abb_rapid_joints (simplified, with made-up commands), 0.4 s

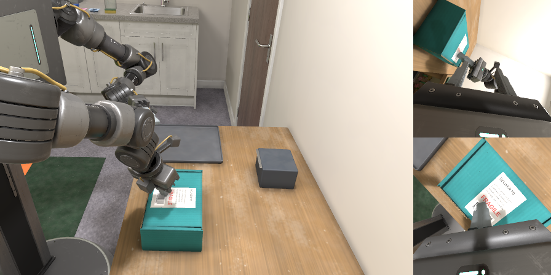R joints 96 17 -120 104 -37 -6 -80, 521 -27 90, 12 40 -91, 96 -28 0, 0. L joints 35 48 -94 139 47 -31 -59, 442 103 184, 77 -63 -13, 20 5 98, 60. Torso joints 775. Base. Camera 738 -607 644, -16 83 -53, 97 22 5
T_ROB_R: MoveAbsJ [96.2,16.7,-120.1,103.9,-36.5,-6.1,-79.9], v10, fine, tool0;
T_ROB_R: g_MoveTo 0.0;
T_ROB_L: MoveAbsJ [34.7,48.3,-94.4,139.0,46.5,-30.7,-58.7], v10, fine, tool0;
T_ROB_L: g_MoveTo 60.1;
Set_torso [774.7];
Set_base [0.0,0.0,0.0];

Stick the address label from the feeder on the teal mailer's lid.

T_ROB_R: MoveAbsJ [95.7,16.5,-120.3,103.4,-36.5,-6.0,-80.2], v10, fine, tool0;
T_ROB_L: MoveAbsJ [34.7,48.4,-94.4,138.8,46.4,-30.4,-58.4], v10, fine, tool0;
